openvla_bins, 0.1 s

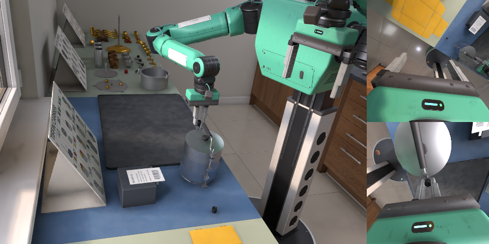R 57 -3 1213, -10 88 46, -95 5 -30, 16. L 271 -86 707, -11 88 46, -59 -43 68, 110. Base. Camera 1504, 10 -88 -46

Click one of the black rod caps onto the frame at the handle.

128 128 128 128 128 128 1 128 128 128 128 128 128 255 128 128 128
